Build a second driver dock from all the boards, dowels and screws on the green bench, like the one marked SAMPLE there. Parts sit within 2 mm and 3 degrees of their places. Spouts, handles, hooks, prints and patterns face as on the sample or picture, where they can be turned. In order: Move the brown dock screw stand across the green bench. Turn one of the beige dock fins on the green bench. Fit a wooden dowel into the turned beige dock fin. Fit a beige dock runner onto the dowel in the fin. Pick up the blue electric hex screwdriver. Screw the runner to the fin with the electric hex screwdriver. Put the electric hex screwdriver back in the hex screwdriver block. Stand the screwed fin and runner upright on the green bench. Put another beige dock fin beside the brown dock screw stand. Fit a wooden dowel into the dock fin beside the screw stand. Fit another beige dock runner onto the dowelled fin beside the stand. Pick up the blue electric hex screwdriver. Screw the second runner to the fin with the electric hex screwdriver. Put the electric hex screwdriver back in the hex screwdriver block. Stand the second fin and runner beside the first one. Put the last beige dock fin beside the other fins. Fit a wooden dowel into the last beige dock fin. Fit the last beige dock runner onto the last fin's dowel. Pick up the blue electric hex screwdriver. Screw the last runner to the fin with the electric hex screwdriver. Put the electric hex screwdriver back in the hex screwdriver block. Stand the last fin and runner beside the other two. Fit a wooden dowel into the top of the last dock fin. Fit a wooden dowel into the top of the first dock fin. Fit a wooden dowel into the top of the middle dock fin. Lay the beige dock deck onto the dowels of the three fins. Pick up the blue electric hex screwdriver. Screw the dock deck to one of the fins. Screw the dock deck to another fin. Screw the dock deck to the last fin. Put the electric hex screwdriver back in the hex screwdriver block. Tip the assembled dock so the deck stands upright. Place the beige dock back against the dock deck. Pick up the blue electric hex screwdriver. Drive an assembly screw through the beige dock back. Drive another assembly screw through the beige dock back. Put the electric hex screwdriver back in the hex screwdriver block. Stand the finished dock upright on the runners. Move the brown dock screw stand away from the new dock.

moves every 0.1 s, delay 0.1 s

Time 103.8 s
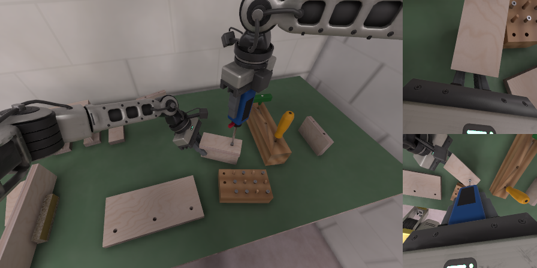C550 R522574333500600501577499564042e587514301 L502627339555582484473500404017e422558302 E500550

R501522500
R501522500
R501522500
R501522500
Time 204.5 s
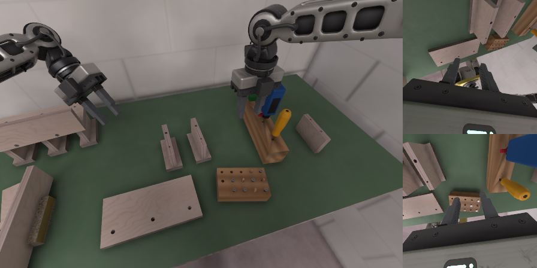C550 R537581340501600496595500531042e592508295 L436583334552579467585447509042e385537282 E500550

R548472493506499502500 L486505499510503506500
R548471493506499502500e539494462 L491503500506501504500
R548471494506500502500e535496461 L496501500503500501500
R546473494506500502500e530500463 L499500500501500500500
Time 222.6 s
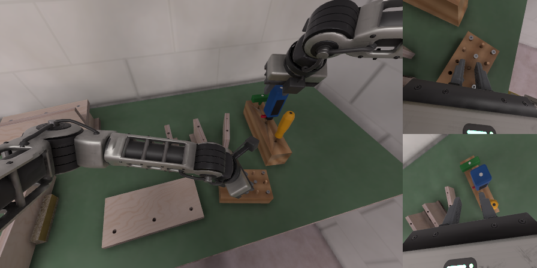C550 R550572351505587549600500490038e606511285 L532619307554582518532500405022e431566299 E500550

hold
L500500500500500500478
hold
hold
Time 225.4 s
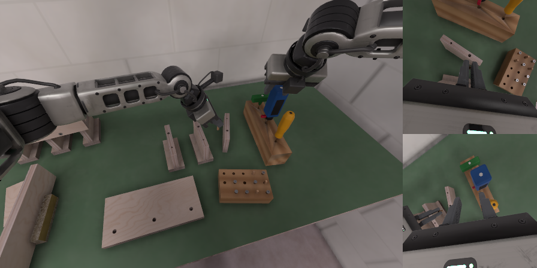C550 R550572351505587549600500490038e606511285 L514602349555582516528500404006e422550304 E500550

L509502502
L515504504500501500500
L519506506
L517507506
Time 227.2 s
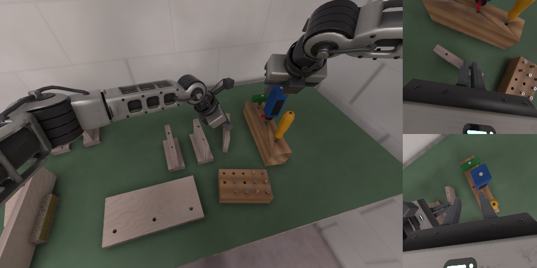C550 R550572351505587550600500490038e606511286 L523609352557581516527501404006e432554305 E500550

hold
hold
L498513500
L498509500
L498506500
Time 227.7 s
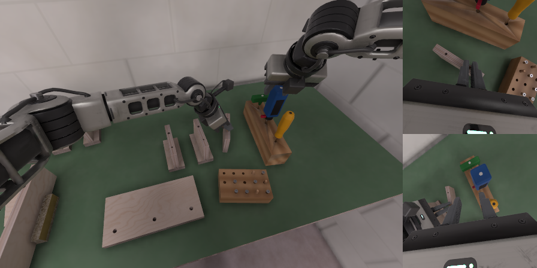C550 R550572351505587550600500490038e606511285 L523610352557581516527501404006e432554305 E500550

L498503500e502495502
hold
hold
hold
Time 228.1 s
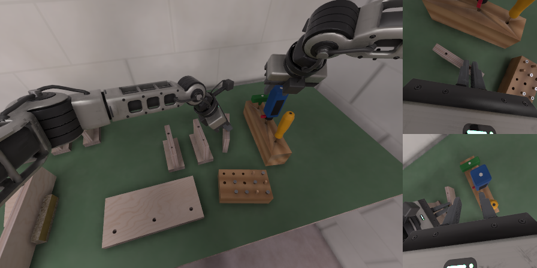C550 R550573351505587550600500490038e606511285 L523610352556581516527500404006e432553305 E500550

hold
L500500500500500500500
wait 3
R500490499499497500500 L500500500500500500516
R499478499498493500500
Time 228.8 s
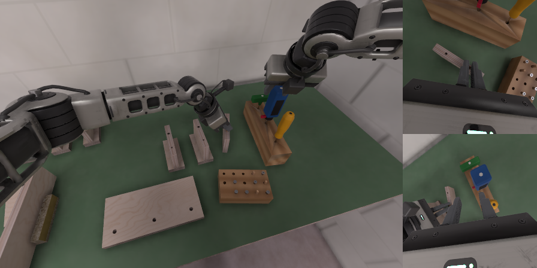C550 R550571351504587549600500492038e606510284 L523610352556581516527500404021e432553305 E500550

R499462499497488499500
R498453499496485499500
R498457499496487499500 L500498500
R499471499497491500500 L500495499499500501500
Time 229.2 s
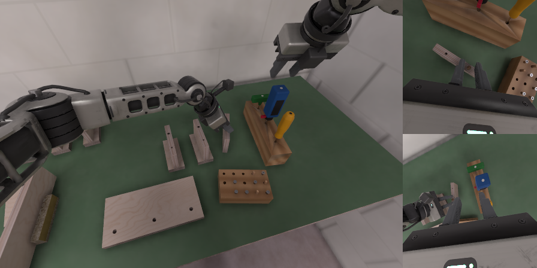C550 R549554351497589545599499510038e608505281 L523610352556581516527500404022e432553305 E500550

R499486499499495500500 L499491500499500504500
R500495500500498500500 L500489500498500506500
L500491500497500510500
L499496500496500514500
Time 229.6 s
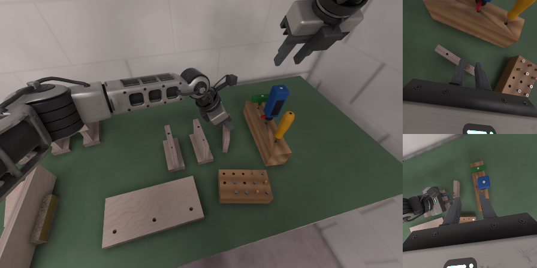C550 R549550350494590544599499515038e608504281 L522606352548587513527500404022e435549307 E500550

L499499500495500517500
L498501499495500519500
L498502499495500519500
L498502500495500519500
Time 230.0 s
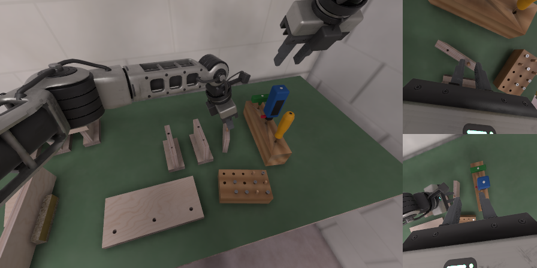C550 R549550350494590544599499515038e608505281 L522606352524597507527500404022e449542309 E500550

L498501500495500517500
L499501499496500515500
L499500500497500511500
L500500500498500507500
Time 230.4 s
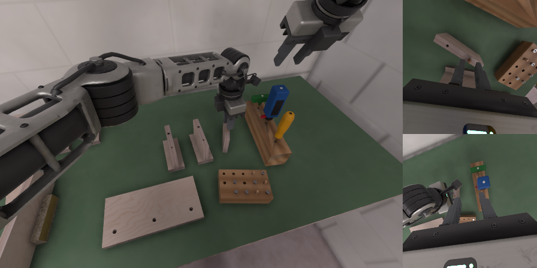C550 R549550350494590544599499515038e608505281 L521606352503600500527500404022e465540306 E500550

L499500500
hold
hold
hold
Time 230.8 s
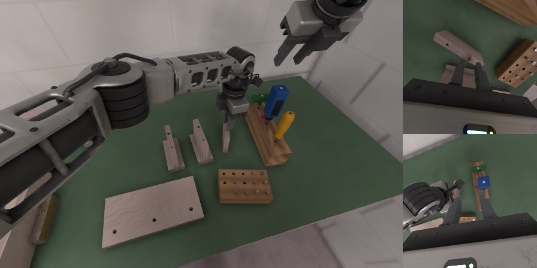C550 R549550350494590544599499515038e608505281 L521606351500600500527500404022e467540305 E500550

L501500500500500500478
hold
L500500500
hold
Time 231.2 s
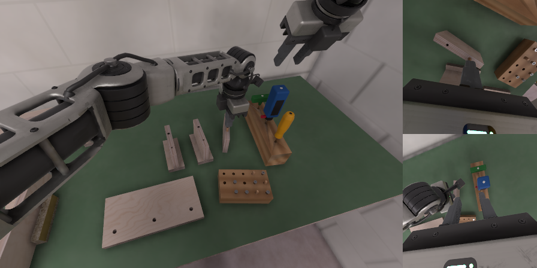C550 R549550350494590544599499515038e608505281 L521606352500600500527500404000e467540305 E500550

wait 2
L500501500
L500504500
L500507500
L500509500
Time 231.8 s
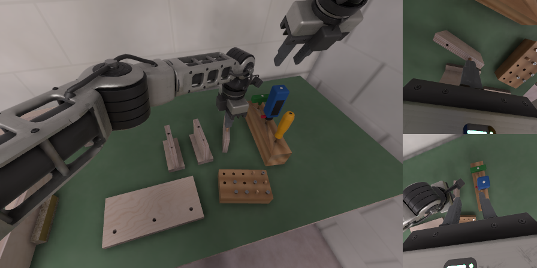C550 R549550350494590544599499515038e608505281 L521608352500600499527499404000e467541305 E500550

L500509500
L500509500
L500511500
L500514500
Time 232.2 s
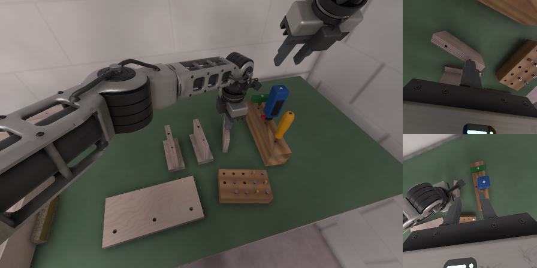C550 R549550351494590544599499515038e608505281 L521610352500600500527500404000e468542305 E500550

L500518500
L499521500
L499522500
L499523500
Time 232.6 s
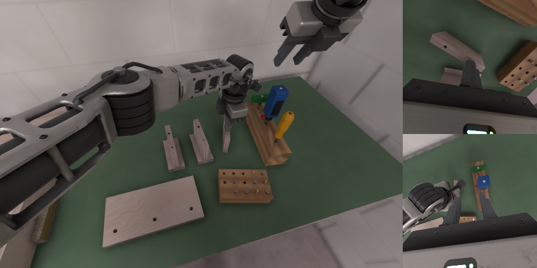C550 R549550351494590544599499515038e608505282 L521611352500600500527500404000e470543305 E500550

L499523500
hold
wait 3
L499518500
L499513500
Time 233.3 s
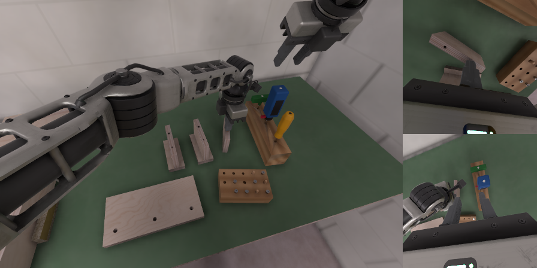C550 R549550351494590544599499515038e608505282 L522611353500600500527500404000e470543305 E500550

L499508500
L499504500500500500500
L499503500
hold
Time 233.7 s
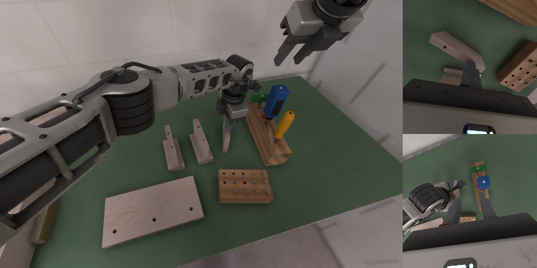C550 R549550350494590544599499515038e608504281 L521611352500600500527500404000e468542304 E500550

hold
hold
L500500500
hold
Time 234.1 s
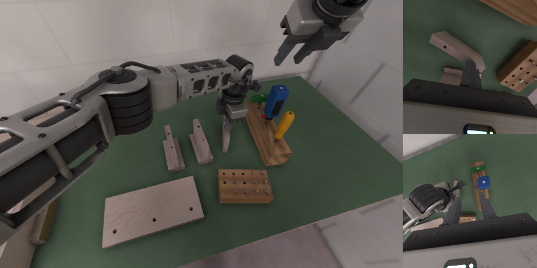C550 R549550350494590544599499515038e608504281 L521611352500600500527500404000e468542305 E500550

hold
hold
R506501500500499500500 L500501500500500500540
R514501500499498500500 L500501500500500500540
R527501499498496500500 L500500500500500500540
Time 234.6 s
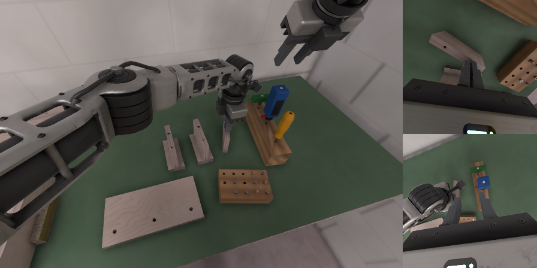C550 R551550350494590543599499516038e609505279 L521611352500600500527500404034e468542304 E500550

R538500499498494499500 L500499500500500500540
R543500499498492499500 L500496500500500500524
R542500499498492499500 L500490500
R532501499499495500500 L496477499500502500500
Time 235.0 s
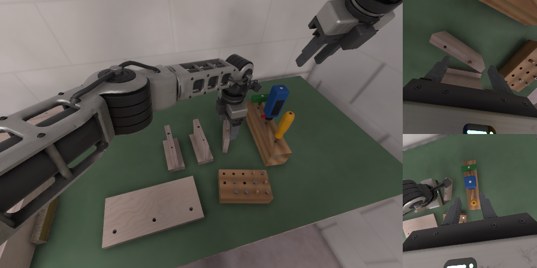C550 R566550350491591540597499525038e616510271 L521610351500600500527500404082e467541305 E500550

R519501500499497500500 L490464497500505499500
R508500500 L480457494499507499500
L471457491499509499500
L463462488499510499500
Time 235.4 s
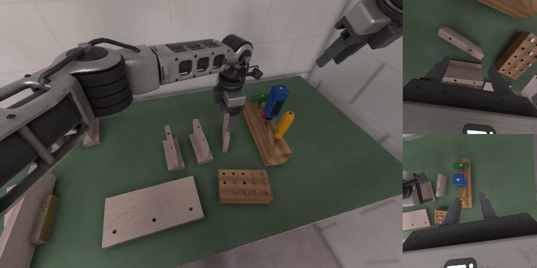C550 R573551350489592538596499529038e618512269 L515595350501600500520499402082e453532309 E500550

L456468486499510499500
L451475485499510498500
L449480484499510498500
L448484483498511499500
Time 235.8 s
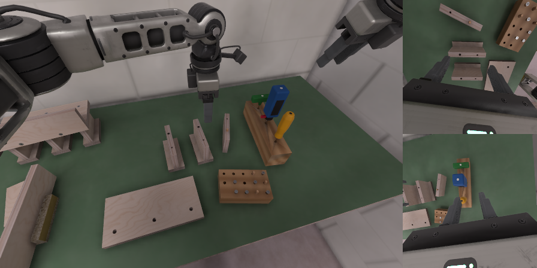C550 R573551350489592538596499529038e618512269 L496582344504600499505499400082e428526309 E500550

L447486483499511499500
L446490483499510499500
L445492483499510499500
L445494483498510499500
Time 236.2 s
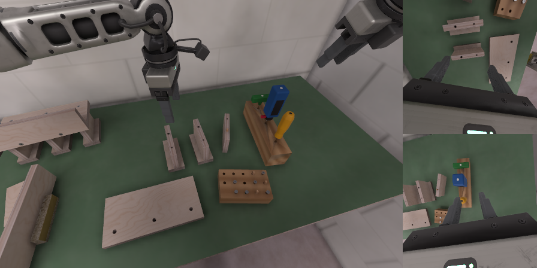C550 R573551350489592538596499529038e618512269 L474576337505600498490498401082e406525300 E500550

L445496483498510499500
L445499483499510499500
L445500483499510499500
L445502483499510499500
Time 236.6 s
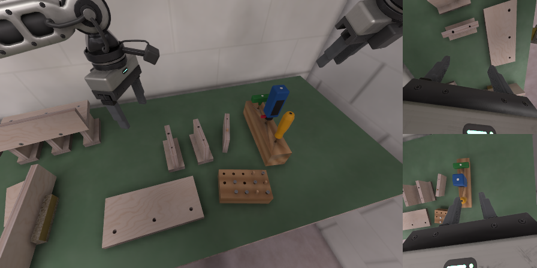C550 R573551350489592538596499529038e618512269 L450575329507600496475498403082e388526286 E500550

L446503483499510499500
L446505483499510499500
L446506483499510499500
L446509483499510499500
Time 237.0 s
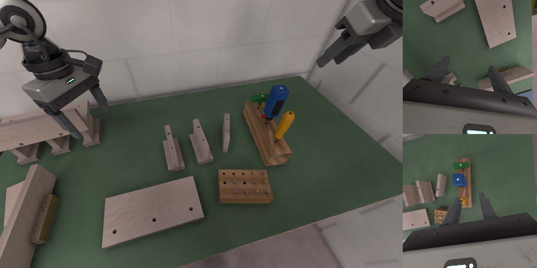C550 R573551350489592538596499529038e618512269 L427576322508599494461497408082e376528268 E500550

L446510483499510499500
L446512484500510499500
L447514484500511499500
L448518484499511499500
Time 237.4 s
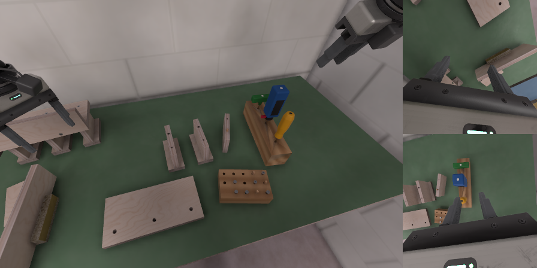C550 R573551350489592538596499529038e618512269 L404581315509599492448498415082e370529252 E500550

L449520484499510499500
L450523484499510499500
L451526485500510499500
L454530486500510499500
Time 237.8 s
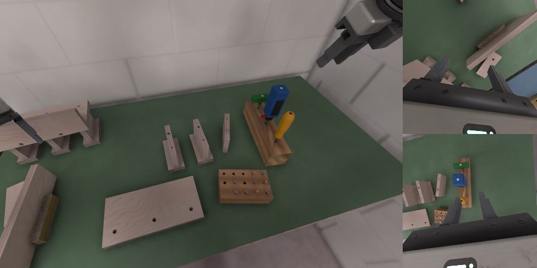C550 R573551350489592538596499529038e618512269 L383590308510599489436498423082e368529242 E500550

L457534487500510499500
L462540488500511499500
L467544490500511500500
L474548492499510500500
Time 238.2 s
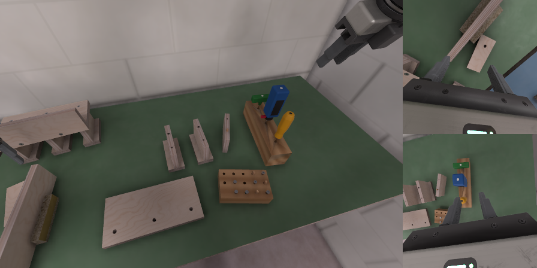C550 R573551350489592538596499529038e618512269 L365605303510599488425500434082e368530242 E500550

L481548494499509499500
L489539496500508499500
L494526498500505500500
L498512500
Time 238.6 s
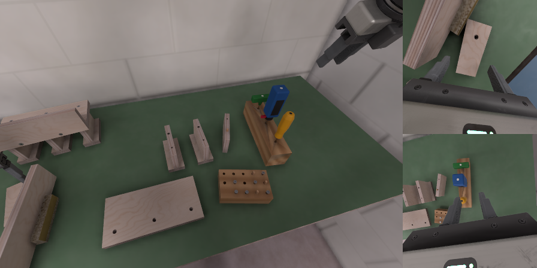C550 R573551350489592538596499529038e618512269 L358623300510598485417500444082e370534248 E500550

hold
L500500500501500500500
hold
hold
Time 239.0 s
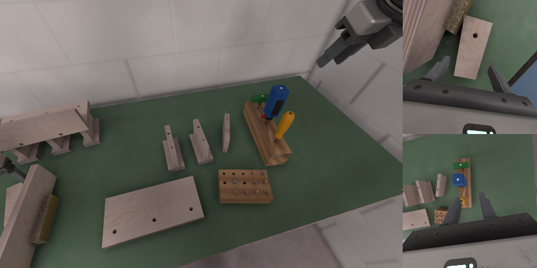C550 R573551350489592538596499529038e618512269 L358625300510599486417500445082e369535248 E500550

L501504500
L501509501
L501514501499501500500
L502516501
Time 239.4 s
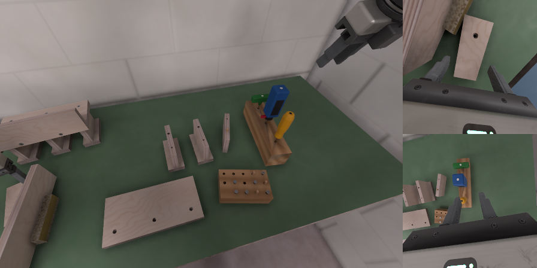C550 R573551350489592538596499529038e618512269 L358628300510598486417500445082e370536250 E500550

L501513500
L500508500
hold
hold
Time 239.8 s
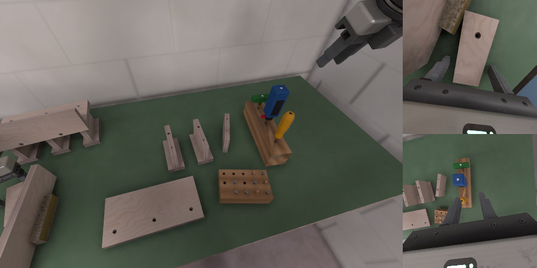C550 R573551350489592538596499529038e618512269 L358633300509598485416500445082e371538252 E500550

hold
L500500500500500500460
L500500500500500500460
L500500500500500500460
L501500500500500500490
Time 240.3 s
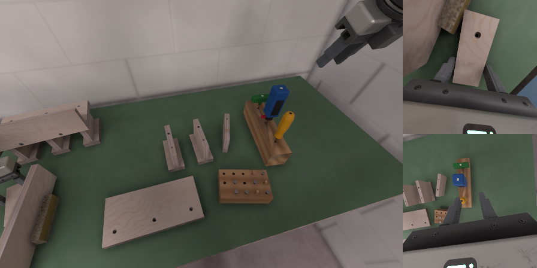C550 R573551350489592538596499529038e618512269 L358633300509598485416500445055e371538252 E500550

L500500500500500500490
L500500500500500500490
hold
hold
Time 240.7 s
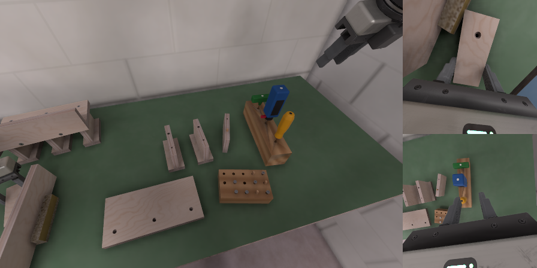C550 R573551350489592538596499529038e618512269 L358633300510598485416500445055e371538252 E500550

L500497500
L500493500
L500483500500499500500
L501470501500496500500
L505459501500492500500
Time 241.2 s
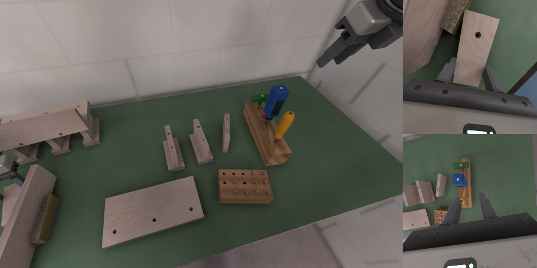C550 R573551350489592538596499529038e618512269 L358628300509598485417499444055e370535248 E500550

L510450503500488499500
L513446504500485499500
L517446505500483500500
R500500500 L522449506499483500500
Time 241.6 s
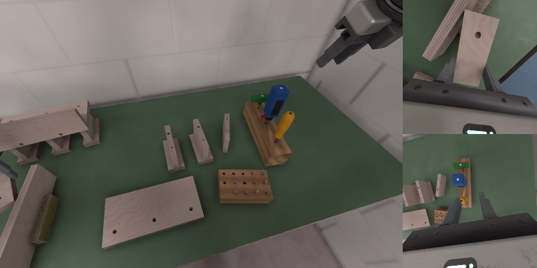C550 R573551350489592538596499529038e618512269 L362606302512599488429500430055e368529240 E500550

L528451507499483500500
L533454509500483499500
L537458510500483499500
L541462511500483499500
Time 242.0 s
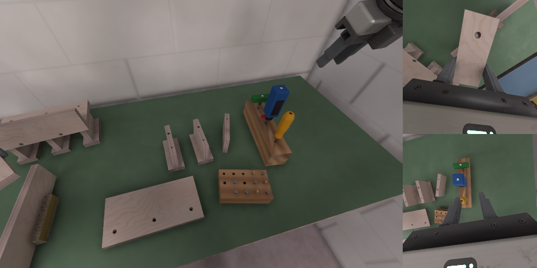C550 R573551350489592538596499529038e618512269 L375586305515599491448500414055e368528238 E500550

L545465512500483500500
L547469513500483500500
L549472513499482499500
L550475514499482499500
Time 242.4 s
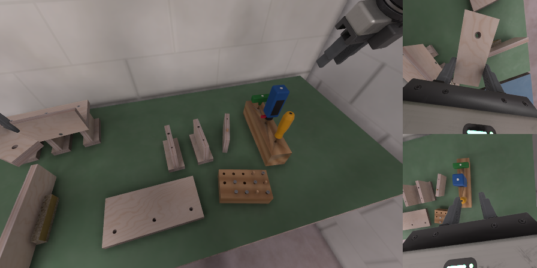C550 R573551350489592538596499529038e618512269 L394572310516599495471500404055e369528245 E500550

Re500500500 L551478514500483499500e505498529
L553481514500483499500e508496532
L554483515500483500500
L554487515500483500500
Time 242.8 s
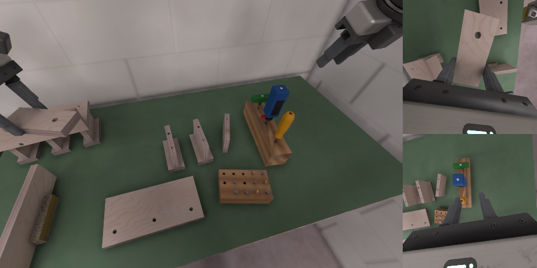C550 R573551350489592538596499529038e618512269 L416563316517598499496500400055e372527259 E500550

L554489515500482499500
L555491515500482499500
L555493515500483500500
L555495515500483500500e527492540
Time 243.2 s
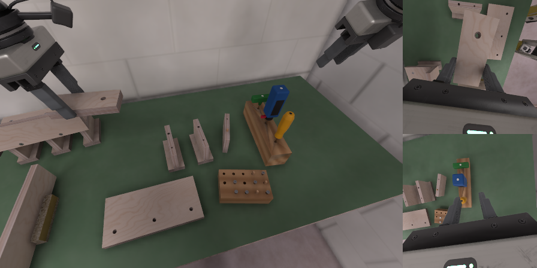C550 R573551350489592538596499529038e618512269 L439558323517599503521500402055e381526277 E500550

L555497515500482499500e532490539
L555499515501482499500
L555502515501483500500
L555504515500483500500
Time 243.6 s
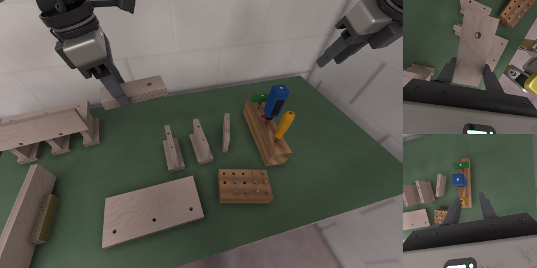C550 R573550350489592538596499529038e618512269 L463557329515598508545500411055e396522293 E500550

L555506515500483499500
L554509515500483499500
L553512514501483500500
L553515514501483500500
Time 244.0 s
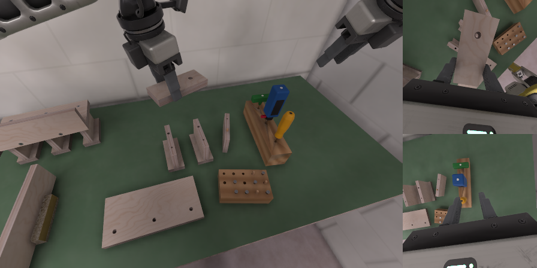C550 R573550350489592538596499529038e618512269 L486560335513599511566499424055e416521305 E500550

L552517514500482499500
L550521514500482499500
L549525514501483500500
L547529513501483500500
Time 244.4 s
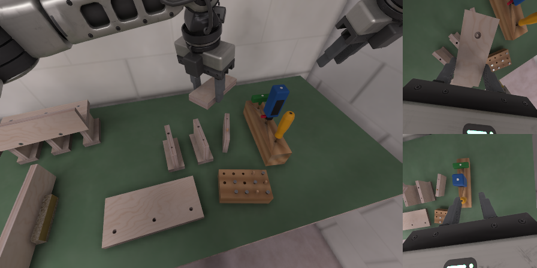C550 R573550350489592538596499529038e618512269 L508568341510599514583500444055e438524310 E500550

L544533512500483499500
L538538511500483499500
L533544511501483500500
L527548509501483500500
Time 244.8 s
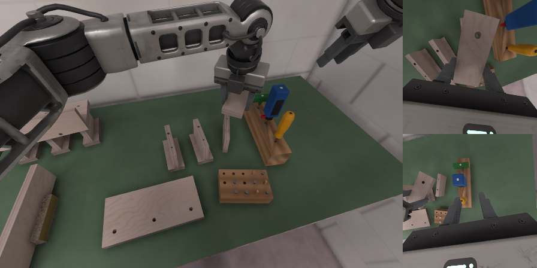C550 R573550350489592538596499529038e618512269 L526583346506599516594500466055e459531308 E500550

L520550506500483500500
L512543504500486499500
L506531503500490499500
L502518502500495500500
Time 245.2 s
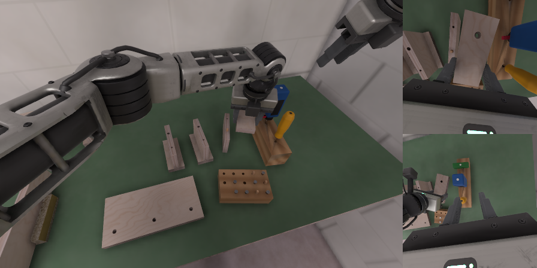C550 R573550350489592538596499529038e618512269 L534602348503599517599500487055e470540304 E500550

L500508501
hold
hold
hold
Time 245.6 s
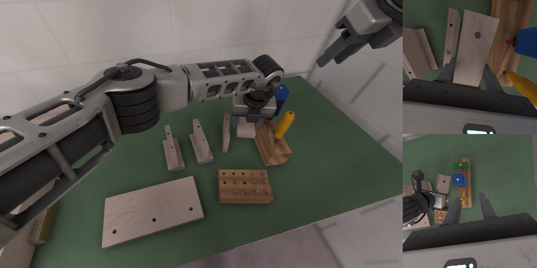C550 R573550350489592538596499529038e618512269 L534605348502599517599500490055e471541303 E500550

hold
L494501501501499500500
L488503503
L479504507
L474506508
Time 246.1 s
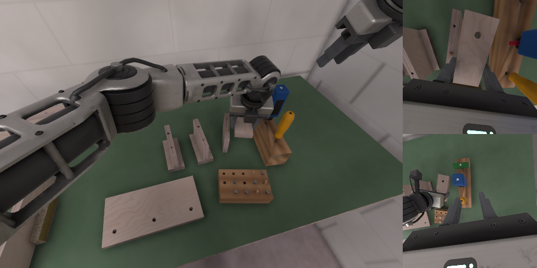C550 R573550350489592538596499529038e618512269 L531606349502598518600500491055e466541305 E500550

L474507507
L480508505
L489509503
L497509501
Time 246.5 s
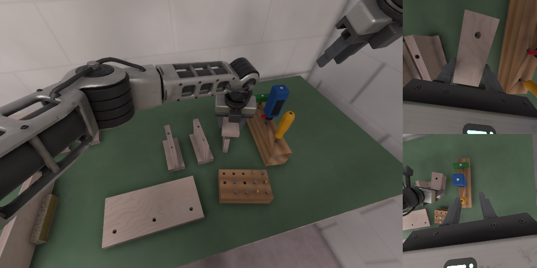C550 R573550350489592538596499529038e618512269 L521609352502598518600500491055e458543307 E500550

L500509501
L500508500
L500509500
L500510500
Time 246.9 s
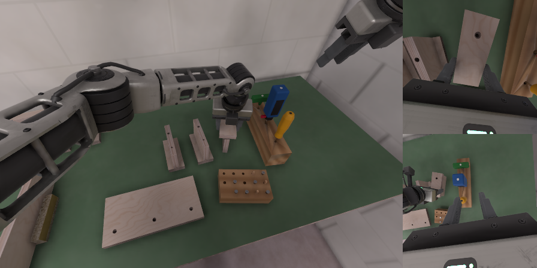C550 R573550350489592539596499529038e618512269 L521611352502598518600500491055e459544307 E500550

L500509500
hold
hold
L500511500
L500513500
